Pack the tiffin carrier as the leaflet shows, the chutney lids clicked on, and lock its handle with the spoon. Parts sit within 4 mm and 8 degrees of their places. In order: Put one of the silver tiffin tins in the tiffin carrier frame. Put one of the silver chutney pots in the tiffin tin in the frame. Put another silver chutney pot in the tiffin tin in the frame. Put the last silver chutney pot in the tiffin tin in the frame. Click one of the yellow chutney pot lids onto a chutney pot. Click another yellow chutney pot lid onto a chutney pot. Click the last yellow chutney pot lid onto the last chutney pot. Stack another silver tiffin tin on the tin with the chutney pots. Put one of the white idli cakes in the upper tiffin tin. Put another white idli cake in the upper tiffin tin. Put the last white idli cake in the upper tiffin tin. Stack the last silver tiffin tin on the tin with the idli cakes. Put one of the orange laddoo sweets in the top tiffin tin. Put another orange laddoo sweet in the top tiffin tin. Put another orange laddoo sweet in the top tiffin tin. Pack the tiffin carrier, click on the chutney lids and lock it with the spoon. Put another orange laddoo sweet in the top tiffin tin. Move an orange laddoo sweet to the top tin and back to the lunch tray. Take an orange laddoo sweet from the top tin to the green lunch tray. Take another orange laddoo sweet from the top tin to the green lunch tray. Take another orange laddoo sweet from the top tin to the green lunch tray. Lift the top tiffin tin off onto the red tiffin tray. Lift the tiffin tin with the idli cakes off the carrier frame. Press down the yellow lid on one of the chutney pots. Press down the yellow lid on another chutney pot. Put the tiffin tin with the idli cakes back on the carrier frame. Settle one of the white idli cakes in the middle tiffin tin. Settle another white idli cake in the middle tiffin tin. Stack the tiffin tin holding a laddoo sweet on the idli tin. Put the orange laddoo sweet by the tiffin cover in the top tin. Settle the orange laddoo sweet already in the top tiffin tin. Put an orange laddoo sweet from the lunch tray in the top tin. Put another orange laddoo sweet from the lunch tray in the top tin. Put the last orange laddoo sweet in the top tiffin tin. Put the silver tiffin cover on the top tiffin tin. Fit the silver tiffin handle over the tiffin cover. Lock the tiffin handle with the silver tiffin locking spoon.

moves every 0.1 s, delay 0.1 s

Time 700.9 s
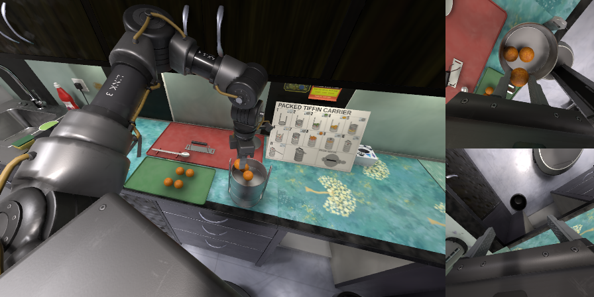C544 R651586222500600500416500554110e623492170 L516615348500600500510500401037e461520355 E533544

hold
hold
hold
L500502500
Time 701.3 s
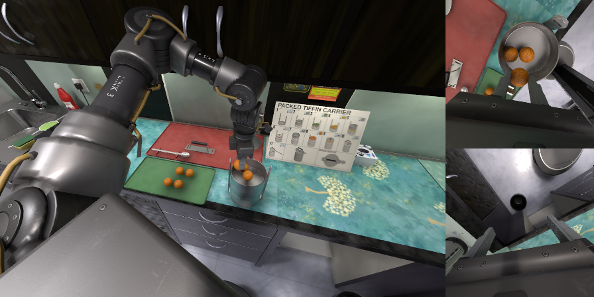C544 R651586222500600500416500554110e623492171 L516616348499600500510500401037e461521356 E533544

L500506500
L500513500
L500520500
L499524500
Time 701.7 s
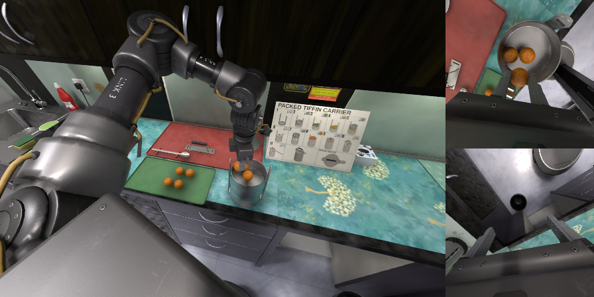C544 R651586222500600500416500554110e623492171 L516619348500600500510500401037e461523357 E533544

L498524501
L497519501e502510503
L498514501
L500509500
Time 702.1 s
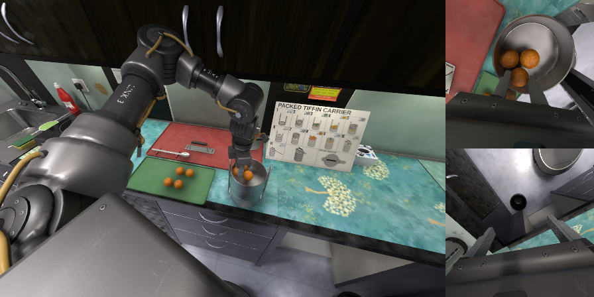C544 R651586222500600500416500554110e623492170 L515627348499600500510500401037e463529358 E533544

L500506499
L500503500
hold
hold
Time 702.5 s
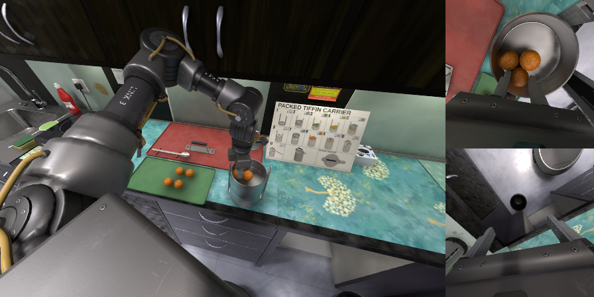C544 R651587222500600500416500554110e623492170 L516630348500600500510500401037e463530358 E533544

hold
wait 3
L500497500
L499491500
L500479500
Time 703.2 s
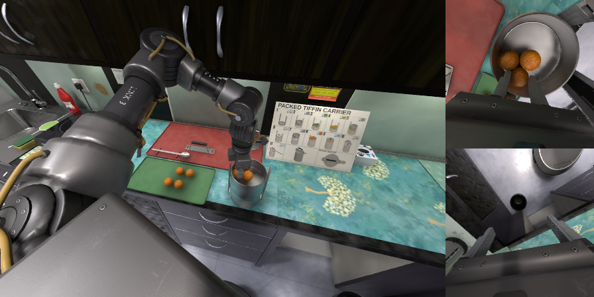C544 R651586222500600500416500554110e623492170 L516629348500600500510500401037e463530358 E533544

L499468500
L498458503500501500500
L493456506
L483464509500500501500
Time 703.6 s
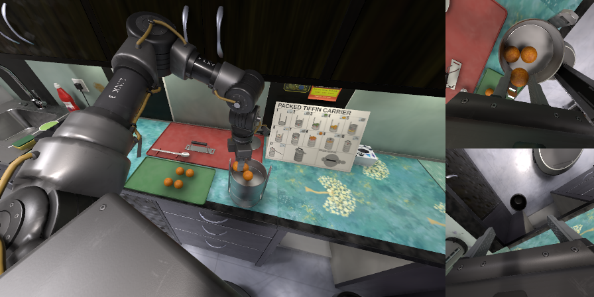C544 R651587222500600500416500554110e623492170 L515616349500600500510500400037e460523357 E533544

L471476511500497501500e469483496
L458494514500494501510e459495500
L449508516500492500505e452506502
L447521517500492500500
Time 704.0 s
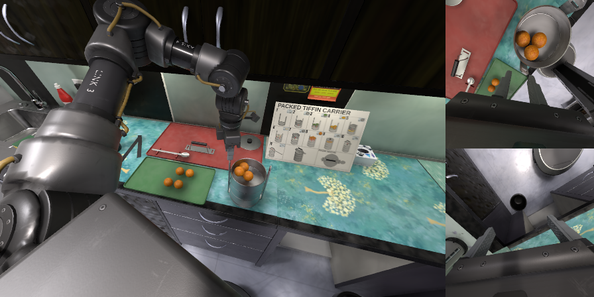C544 R651587222500600500416500554110e623492171 L503609353499600500514500401034e449517355 E533544

L449528517500493500500
L454535517500495500500
L456539517500496500500
L458541517500497500500
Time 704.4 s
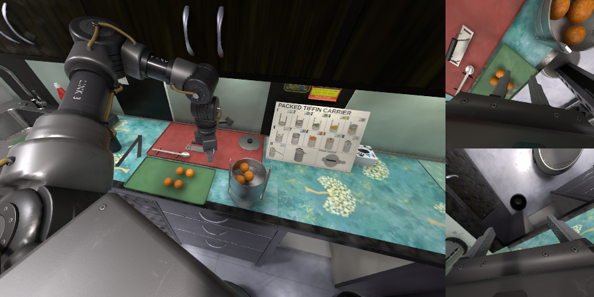C544 R651586222500600500416500554110e623492170 L484620360500600500523500403039e431525357 E533544

L460542516500497500500e465534499
L461542516500497500500e467534497
L462542515e469536496
L467536513501498500500e472532494
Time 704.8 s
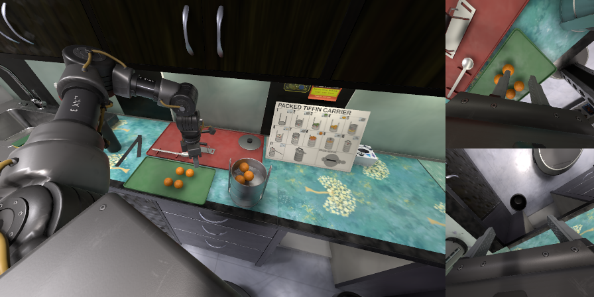C544 R651586222500600500416500554110e623492170 L469636366500600499527499404039e417538356 E533544

L473529510
L482520507
L490510505
hold
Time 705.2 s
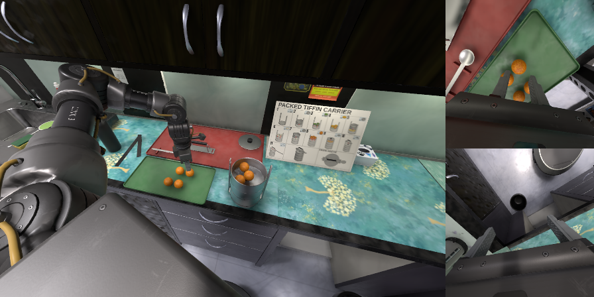C544 R651586222500600500416500554110e623492170 L459646370500600500528500404039e409547354 E533544

L499501500
hold
hold
L500502500500499500509
L500505500
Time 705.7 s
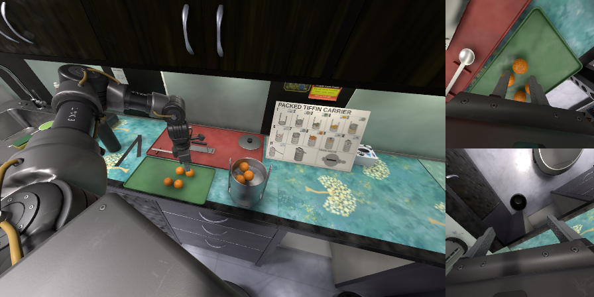C544 R651586222500600500416500554110e623492170 L459647370500600500528500404039e408548354 E533544

L500512500
Re501500500 L500518500e500516501
L500522500
L499521500
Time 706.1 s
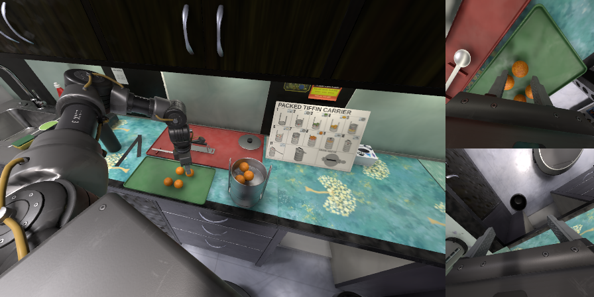C544 R651586222500600500416500554110e623492170 L459652370500600500529500404048e409551355 E533544

L500515500
L500509500
hold
hold
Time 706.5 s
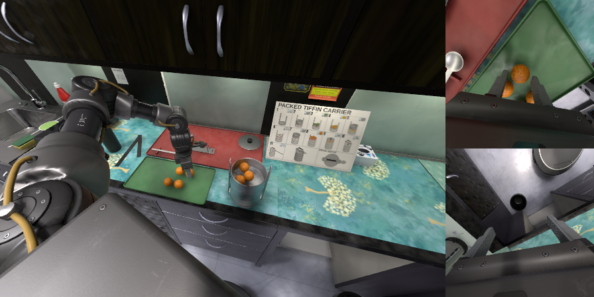C544 R651586222500600500416500554110e623492170 L459658370500600500529500404048e410555355 E533544

hold
L500500500500500500486
hold
hold
hold
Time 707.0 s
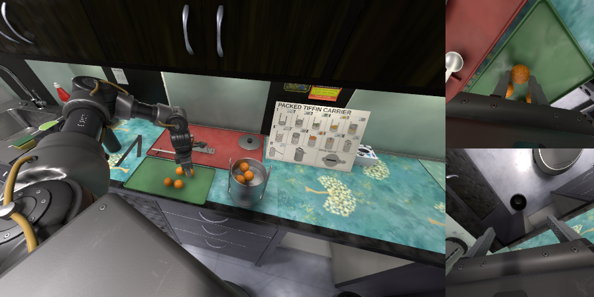C544 R651586222500600500416500554110e623492170 L459658370500600500529500404037e410555355 E533544

L500499499
L500497499
L500492500
L503482499
L509471497500499500500
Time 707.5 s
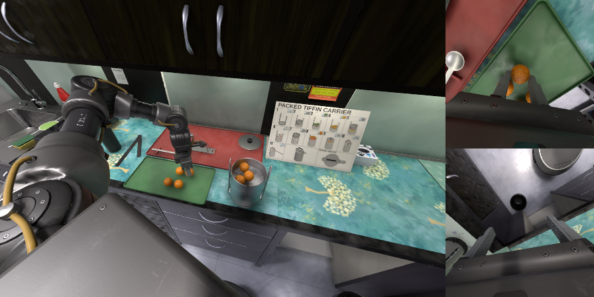C544 R651586222500600500416500554110e623492170 L459656370499600500529500404037e410555355 E533544

L519460494500497500500
L527454491500495500500
L534451489500494500500
L537451488500494500500e528465506
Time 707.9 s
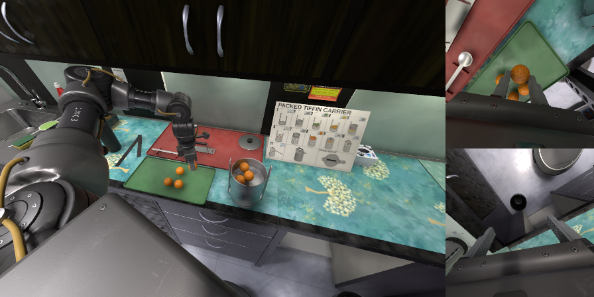C544 R651586222500600500416500554110e623492170 L466641368500600501533501406037e411548355 E533544

L538452489499494500500e533460505
L539454489499494500500e536457503
L541456490499493500500e539460501
L545459492500493500500e542463499
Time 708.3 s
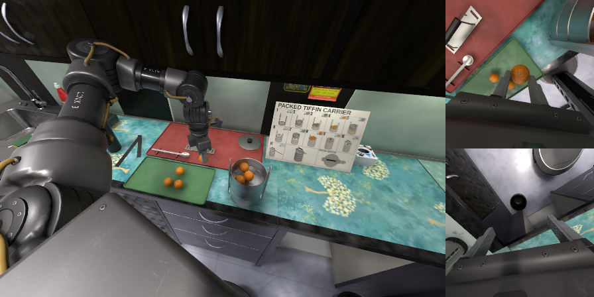C544 R651587222500600500416500554110e623492170 L481623363500600500541500409037e422535357 E533544

L550464495500494500500
L554472496500496500500e552474497
L558482496500497500500e558476495
L559493495
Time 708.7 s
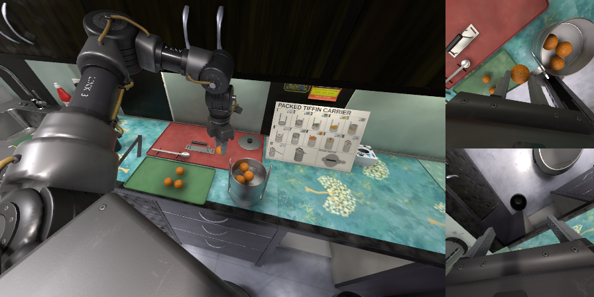C544 R651586222500600500416500554110e623492170 L500610361500600500547500412037e440522357 E533544

L559504489500499500500
L555512483
L546516481
L536515483
